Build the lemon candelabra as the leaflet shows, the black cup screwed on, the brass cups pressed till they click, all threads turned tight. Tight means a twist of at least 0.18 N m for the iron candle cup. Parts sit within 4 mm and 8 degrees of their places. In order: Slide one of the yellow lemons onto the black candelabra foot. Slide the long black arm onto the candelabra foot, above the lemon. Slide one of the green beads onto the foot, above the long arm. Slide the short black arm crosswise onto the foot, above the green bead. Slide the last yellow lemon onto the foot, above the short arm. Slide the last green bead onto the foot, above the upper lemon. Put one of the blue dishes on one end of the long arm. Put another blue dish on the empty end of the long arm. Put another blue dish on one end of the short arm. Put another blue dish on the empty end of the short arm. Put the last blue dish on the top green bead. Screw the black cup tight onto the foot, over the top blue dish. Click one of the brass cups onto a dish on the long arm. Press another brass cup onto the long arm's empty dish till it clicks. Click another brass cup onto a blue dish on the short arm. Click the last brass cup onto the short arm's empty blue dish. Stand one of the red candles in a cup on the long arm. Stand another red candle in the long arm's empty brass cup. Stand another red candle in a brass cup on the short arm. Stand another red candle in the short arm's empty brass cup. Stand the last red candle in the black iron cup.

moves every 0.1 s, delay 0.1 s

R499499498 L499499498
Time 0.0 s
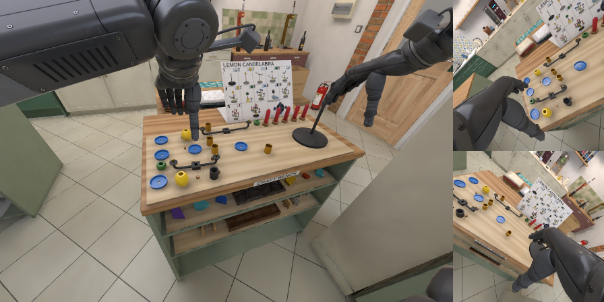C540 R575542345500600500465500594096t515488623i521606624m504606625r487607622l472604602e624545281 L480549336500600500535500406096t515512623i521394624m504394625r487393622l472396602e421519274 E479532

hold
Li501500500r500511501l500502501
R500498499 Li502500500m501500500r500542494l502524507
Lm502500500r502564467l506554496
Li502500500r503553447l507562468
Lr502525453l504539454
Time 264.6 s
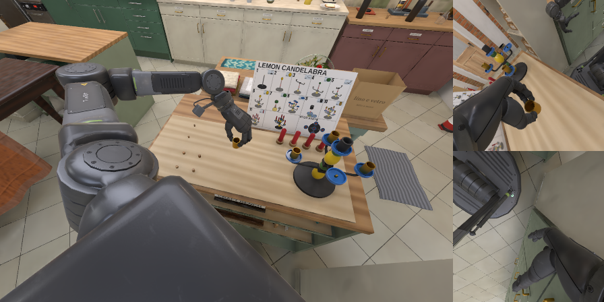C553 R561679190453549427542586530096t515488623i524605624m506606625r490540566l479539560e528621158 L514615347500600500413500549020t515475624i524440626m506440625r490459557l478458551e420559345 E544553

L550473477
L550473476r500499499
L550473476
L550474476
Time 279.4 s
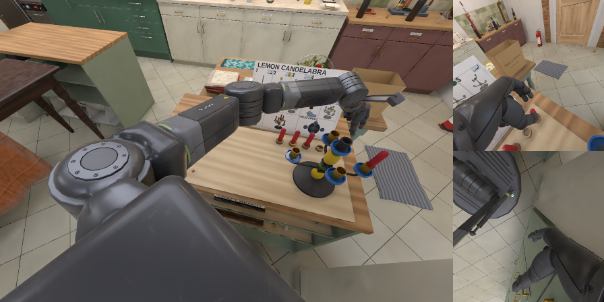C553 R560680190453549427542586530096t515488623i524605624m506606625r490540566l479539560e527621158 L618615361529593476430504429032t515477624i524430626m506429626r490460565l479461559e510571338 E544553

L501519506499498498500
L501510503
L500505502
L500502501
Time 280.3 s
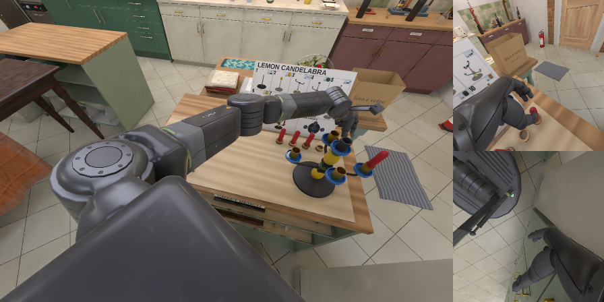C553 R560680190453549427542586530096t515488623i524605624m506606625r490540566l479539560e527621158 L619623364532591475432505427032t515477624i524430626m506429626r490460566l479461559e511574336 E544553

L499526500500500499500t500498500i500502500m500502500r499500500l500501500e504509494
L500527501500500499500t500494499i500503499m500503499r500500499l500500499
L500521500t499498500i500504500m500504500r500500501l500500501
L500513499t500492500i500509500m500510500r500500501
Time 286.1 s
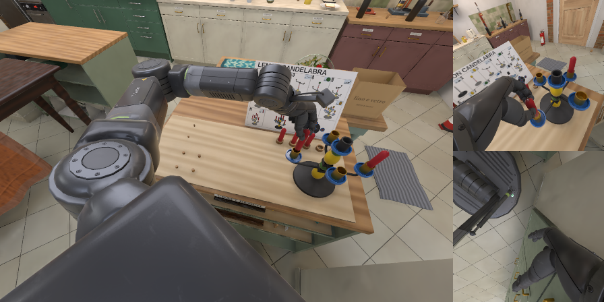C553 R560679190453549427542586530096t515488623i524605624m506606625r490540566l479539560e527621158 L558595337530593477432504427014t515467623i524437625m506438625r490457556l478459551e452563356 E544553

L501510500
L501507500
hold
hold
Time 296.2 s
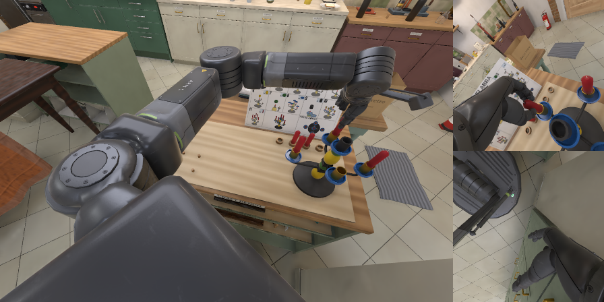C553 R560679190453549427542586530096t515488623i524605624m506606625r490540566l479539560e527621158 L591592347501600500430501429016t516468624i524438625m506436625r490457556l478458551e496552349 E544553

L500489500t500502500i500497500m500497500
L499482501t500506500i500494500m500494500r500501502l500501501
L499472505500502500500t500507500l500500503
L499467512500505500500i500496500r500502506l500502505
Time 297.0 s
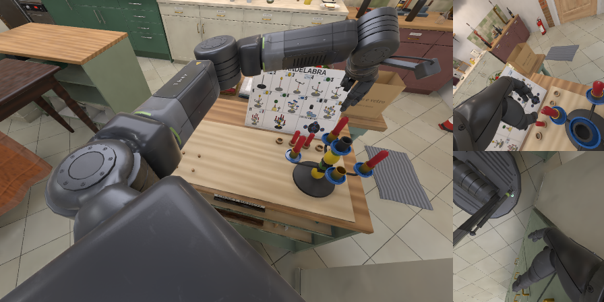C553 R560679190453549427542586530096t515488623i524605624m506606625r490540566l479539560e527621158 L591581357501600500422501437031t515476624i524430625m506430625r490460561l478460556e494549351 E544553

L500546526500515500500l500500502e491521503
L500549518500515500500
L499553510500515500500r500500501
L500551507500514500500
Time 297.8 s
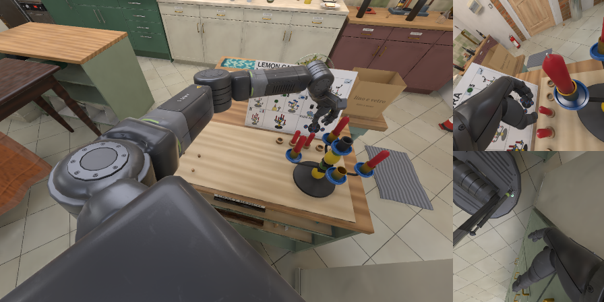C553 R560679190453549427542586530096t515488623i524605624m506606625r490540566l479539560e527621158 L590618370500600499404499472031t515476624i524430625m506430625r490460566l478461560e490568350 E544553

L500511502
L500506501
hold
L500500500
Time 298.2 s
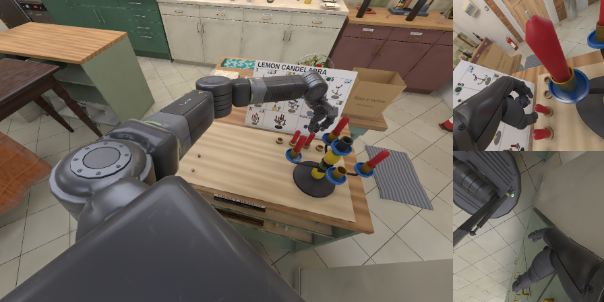C553 R560679190453549427542586530096t515488623i524605624m506606625r490540566l479539560e527621158 L590623371500600500404500473031t515476624i524430625m506430625r490460566l478461560e491570349 E544553

hold
hold
L500508500t500499500m500501500
L501517500t500494499i499501500m500503499r500500499l500500499
L500527500499500500500t500498500m500502500r499500500l501500500e503510495
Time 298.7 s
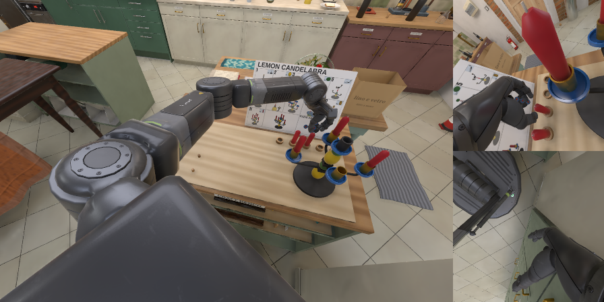C553 R560679190453549427542586530096t515488623i524605624m506606625r490540566l479539560e527621158 L590625371500600500404500473031t515476624i524430625m506430625r490460566l478461560e491570349 E544553

L501528500t500498500m500501500e503511494
L500522501t500495499i500503500m500503499r500500499l500500499e503507496
L500514500t500497500m500504500r500500501l500501500e501506497
Lt500492500i500508500m500510500l500500501
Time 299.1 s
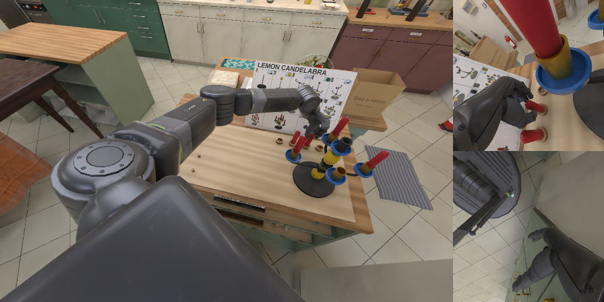C553 R560680190453549427542586530096t515488623i524605624m506606625r490540566l479539560e527621158 L591635371500600499404500473022t515470624i523433625m506434624r490460565l478461559e493575347 E544553

Lt500497501i500506501m500504501r500500501l500500501
Lt500496499i500502500m500501499r500500499l500499499
Lt500491497i500502499m500502498r500500497l501500497
Ll501500497
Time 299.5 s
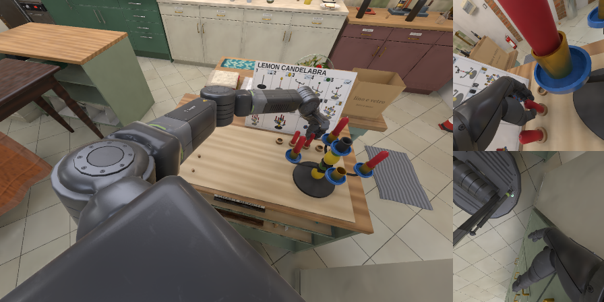C553 R560680190453549427542586530096t515488623i524605624m506606625r490540566l479539560e527621158 L591635371500600500404500473016t516468624i524437626m506437625r490460566l478461559e493575347 E544553

Li499504499m500505499r500500497l501499497
Lr500500497l501499497
L500496500
L500489500r500500497l500500498
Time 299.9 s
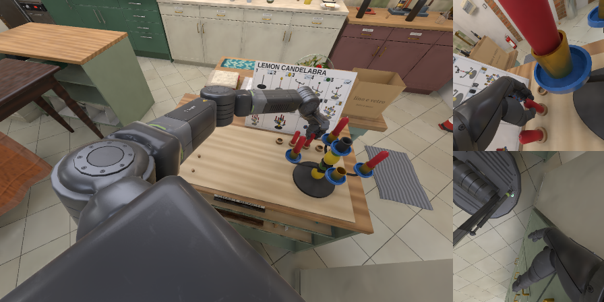C553 R560680190453549427542586530096t515488623i524605624m506606625r490540566l479539560e527621158 L591635371500600499404500473014t515467624i523437625m507438625r490460561l479460555e493575347 E544553

L500480500i500504499r500500497l500500498
L499466499
L499454499t501493498r500499497l500499498
L499444498
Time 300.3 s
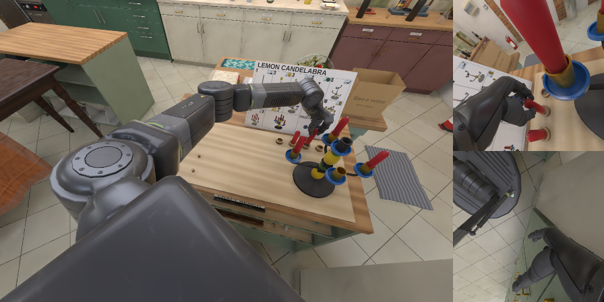C553 R560680190453549427542586530096t515488623i524605624m506606625r490540566l479539560e527621158 L590624371500600500404500473014t515467624i524437625m507438625r490460559l479460553e491570349 E544553

L499440496e495472507
L497440493r500499499l500499499e495470507
L495441490500500500500e494472506
L493442485e494473505
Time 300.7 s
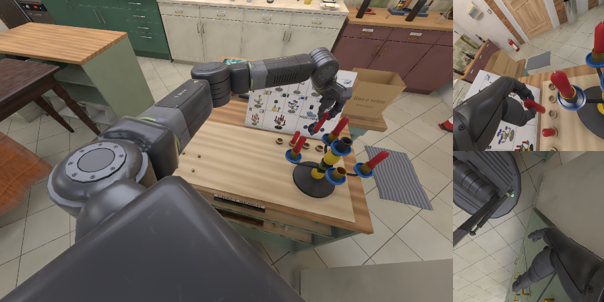C553 R560680190453549427542586530096t515488623i524605624m506606625r490540566l479539560e527621158 L590603369500600500404500473014t516467624i524437625m507438625r490459557l478458552e489562351 E544553

L491444480t500492498i499504499m499504498r499499499e494475504
L488452471t500491498i499505499m499505498e490477504
L484461462t501489497i499506498m499506497r500499499
L479477454t501488497
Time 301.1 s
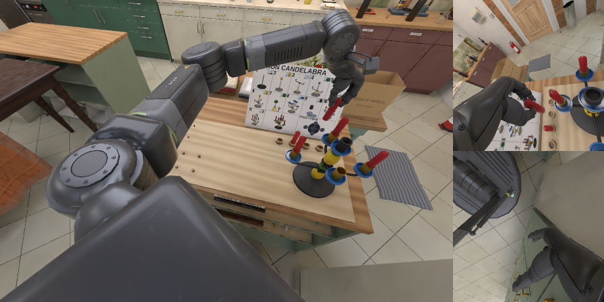C553 R560680190453549427542586530096t515488623i524605624m506606625r490540566l479539560e527621158 L585581358500600500404500473014t516467624i524437625m506438625r490458556l478458551e485550354 E544553

L477489448i499507498m500507498
L476499446t501487496m500506498
L478502445e491498502
L484505443e500497500
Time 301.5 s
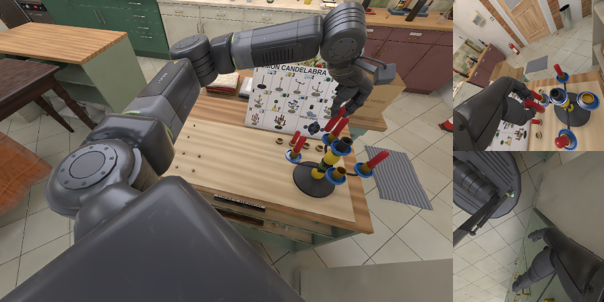C553 R560679190453549427542586530096t515488623i524605624m506606625r490540566l479539560e527621158 L575578337501600500404501473013t516466624i524438625m506439625r490457556l478458551e479549355 E544553

L492506443
L506507450
L517508459
L520507474
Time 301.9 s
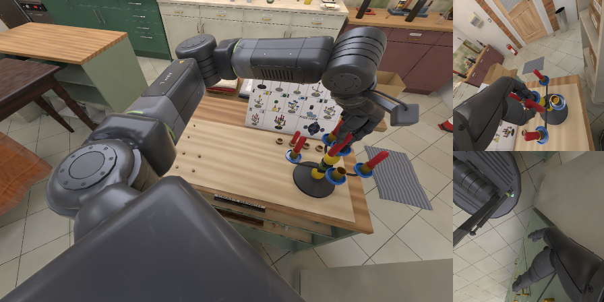C553 R560680190453549427542586530096t515488623i524605624m506606625r490540566l479539560e527621158 L576581317500600500404500473013t516466624i524438625m506439625r490457556l478458551e487549353 E544553

L517505486t500492498i499505499m500504499
L509503497
L504503500
Lm500504498
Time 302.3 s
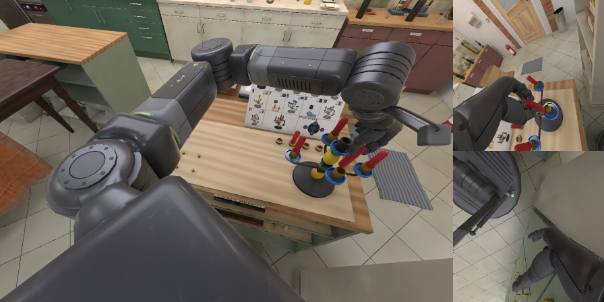C553 R560680190453549427542586530096t515488623i524605624m506606625r490540566l479539560e527621158 L580583313500600500404500473014t516467624i523438626m506439625r490457556l478458551e492549351 E544553

L500500501
hold
hold
L500501498500500499500
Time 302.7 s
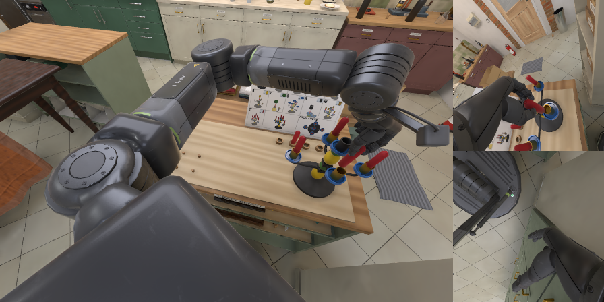C553 R560680190453549427542586530096t515488623i524605624m506606625r490540566l479539560e527621158 L581583313500600500404500473014t516467624i523438626m506439625r490457556l478458551e493550351 E544553

L501503496499500498500
L501505496499500498500
L501505497499500498500
L500506499
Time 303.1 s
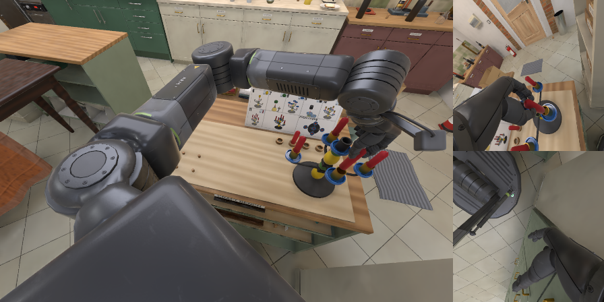C553 R560680190453549427542586530096t515488623i524605624m506606625r490540566l479539560e527621158 L581585312503600499404502473014t516467624i523438626m506439625r490457556l478458551e492551351 E544553

L500508500
L500510501
L500510500
L500507501
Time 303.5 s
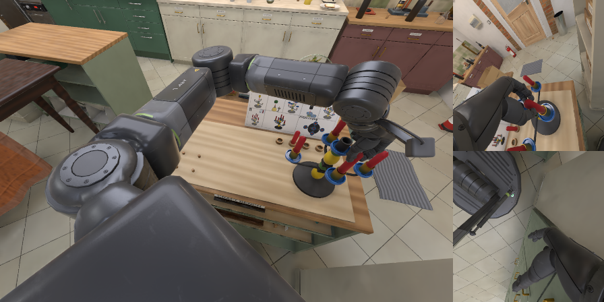C553 R560680190453549427542586530096t515488623i524605624m506606625r490540566l479539560e527621158 L581589311503600499404503473014t516467624i523438626m506439625r490457556l478458551e492554351 E544553

hold
hold
hold
L500504500
L500509500t499493498i500503499m500503499e498501501
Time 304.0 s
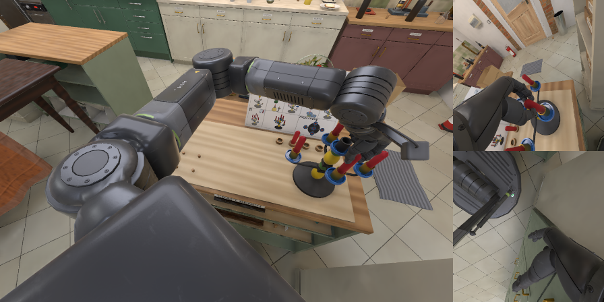C553 R560680190453549427542586530096t515488623i524605624m506606625r490540566l479539560e527621158 L581589312503600499404503473014t516467624i523438626m506439625r490457556l478458551e492554351 E544553

L500509500t500498500i500501500m500501500e498502501
Lt500501500i500499500m500499500
L500499501t500501500i500499500m500499500
L499496501t500502500i500498500m500498500
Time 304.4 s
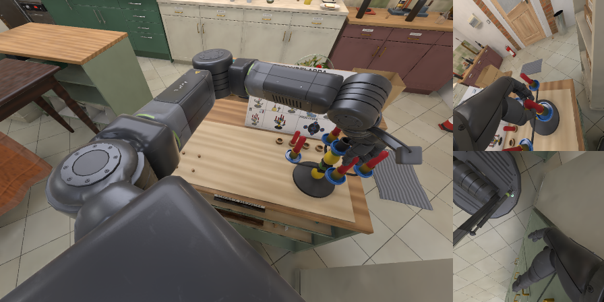C553 R560680190453549427542586530096t515488623i524605624m506606625r490540566l479539560e527621158 L581592311503600499404503473015t515468625i524437626m506438625r490457556l478458551e492555351 E544553

L499488501t500502500i500497500m500497500
L499479503t500506500i500494500m500494500r500501501l500501501
L499470512500499500500t500507500i500494500m500494500r500503503l500500503
L498467524500498500500m500495500r500502506l500501504
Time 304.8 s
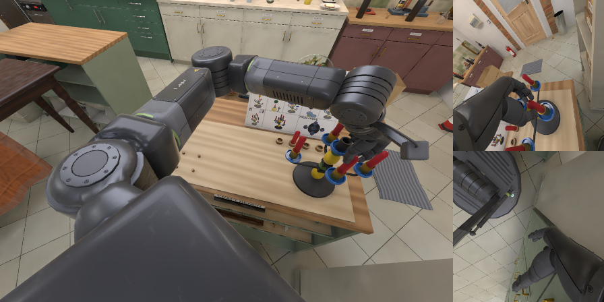C553 R560680190453549427542586530096t515488623i524605624m506606625r490540566l479539560e527621158 L581587312503600499404503473024t515472625i524432626m506433625r490458556l478459552e491551352 E544553

L496476540500497500500r500501504l501503504
L495489553500496501500r500500503l501502505
L495501560500495501500r500500502
L496507560500494501500r500500502e478504506
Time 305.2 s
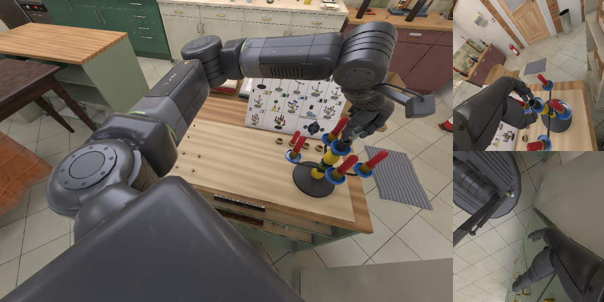C553 R560680190453549427542586530096t515488623i524605624m506606625r490540566l479539560e527621158 L579579329502600499405502468032t515476625i524429626m506429625r490460562l479461557e484549354 E544553

L496510560500494500500r500500502l500500502e483503504
L496512558501494500500r500500502
L496518556501495500500r500500502
L496528552501495501500r500500502
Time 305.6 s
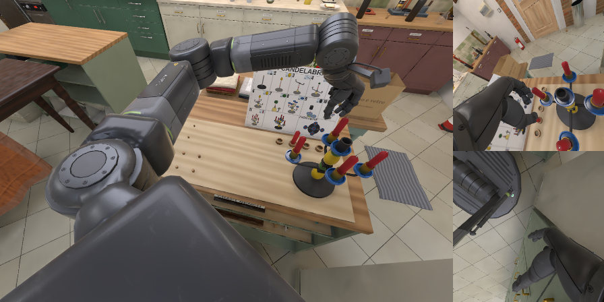C553 R560680190453549427542586530096t515488623i524605624m506606625r490540566l479539560e527621158 L578584352502600499408502461032t515477625i524429626m506429625r490460564l478461560e478553356 E544553

L497537545500495501500
L498544537500494501500
L498551526501494500500
L499555518501494500500e498522498
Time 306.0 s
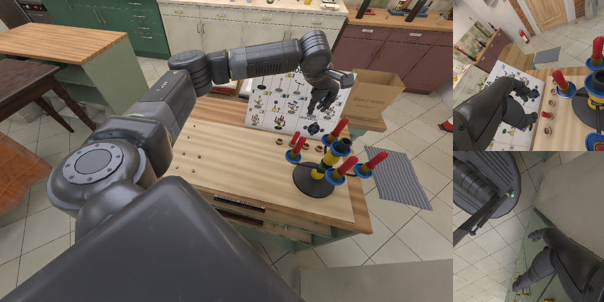C553 R560680190453549427542586530096t515488623i524605624m506606625r490540566l479539560e527621158 L577597368500600499411500455032t515477625i524429626m506429625r490460566l478461560e477558355 E544553

L499553511501496500500e500520498
L500545508500497500500
L500532505500498500500
L500522503
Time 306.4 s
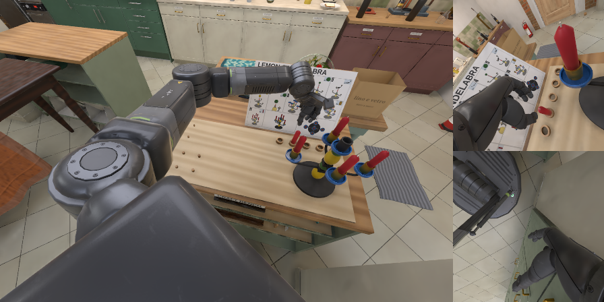C553 R560679190453549427542586530096t515488623i524605624m506606625r490540566l479539560e527621158 L576616373500600500413500450032t515477625i524429626m506429625r490460566l478461560e476565354 E544553

L501511502
L501506501
hold
L500500500
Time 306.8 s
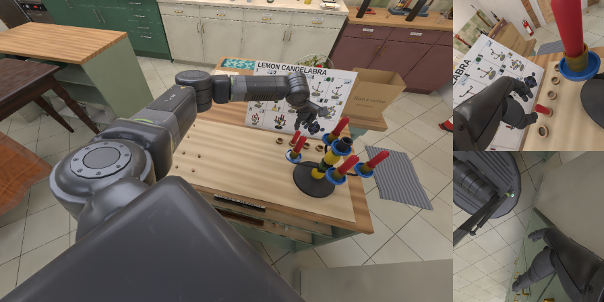C553 R560679190453549427542586530096t515488623i524605624m506606625r490540566l479539560e527621158 L576623375500600499414500449032t515477625i524429626m506429625r490460566l478461560e477568353 E544553

hold
hold
L500508500t500497500i500502500m500501500
L501517500t501493499i500504499m500503499r500500499l500500499
L500527500t500498500i500502500m500501500r499500500l501500500
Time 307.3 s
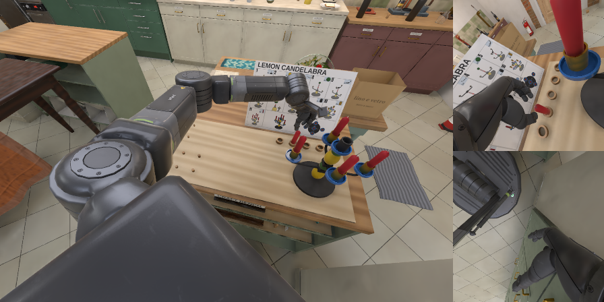C553 R560679190453549427542586530096t515488623i524605624m506606625r490540566l479539560e527621158 L576624375500600500414500449032t515476625i524430626m506429625r490460566l478461560e477569353 E544553

L500528500t500494499i500504499m500503499r500500499l500500499
L500522500t499497500i500504500m500504500r500500501l501500500
L501513500t500491500i500510500m500510500
Lt500498501m500510501
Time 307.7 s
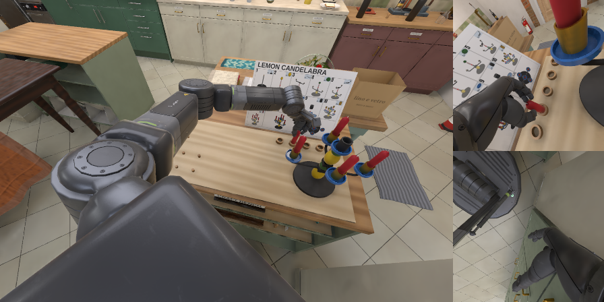C553 R560679190453549427542586530096t515488623i524605624m506606625r490540566l479539560e527621158 L576634375500600499414500449021t515470624i524434625m506433625r490460565l479461559e478574352 E544553

Lt500497500i500505500m500504500
Li499501499m500499499
Lt501489496i499502498m500500498r500500498l500500498
Lt502485495i499505498m500504498r500500497
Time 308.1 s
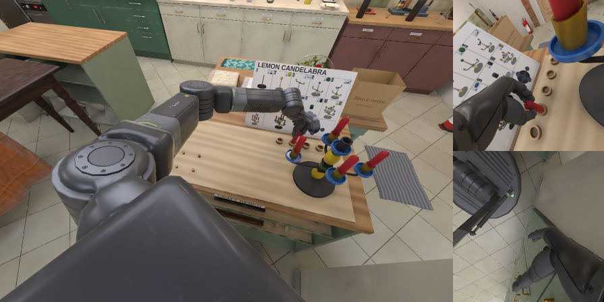C553 R560679190453549427542586530096t515488623i524605624m506606625r490540566l479539560e527621158 L576635375500600500414500449015t515469625i524439626m506438625r490460566l479461559e478574352 E544553

Lm500506498l500500497
L500499500t501488496i499508498r500500497
L500496500m500507497r500500497l501500497
L500490500r500500497
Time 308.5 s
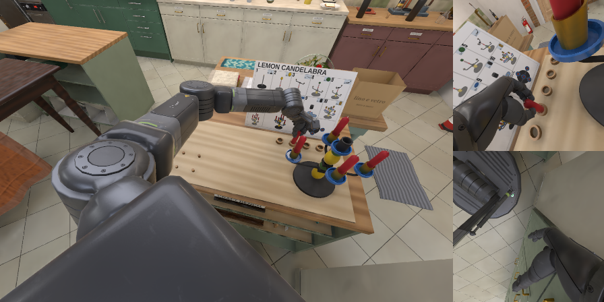C553 R560679190453549427542586530096t515488623i524605624m506606625r490540566l479539560e527621158 L576635375500600500414500449013t515466624i524439625m506438625r490460562l479461556e478574352 E544553

L501480500r500500497l501499498e498488503
L501467498r500500497l500500498
L501455495
L502448489m500506498r500499498l500500498
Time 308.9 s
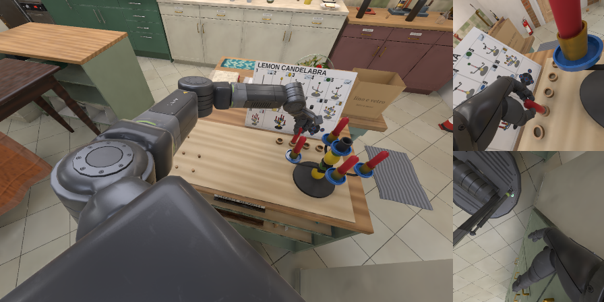C553 R560680190453549427542586530096t515488623i524605624m506606625r490540566l479539560e527621158 L576629374500600500414500449013t515467624i524439625m506438625r491460559l479460554e478571353 E544553

L503445483
L505445477e504474504
L506447473t502487496r499499499l500499499
L507449470
